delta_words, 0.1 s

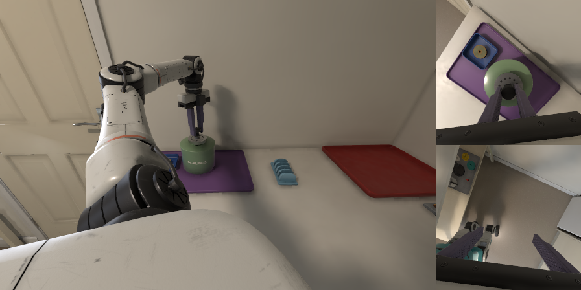R 385 113 -324, 0 100 0, 29 0 -96, 128. L -90 328 683, 0 100 0, 66 0 75, 32. Base. Head 73 30. Camera 514, 0 50 86, 100 0 0

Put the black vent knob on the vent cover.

R right 0 L down 3 cw 29 close 8 B500500500
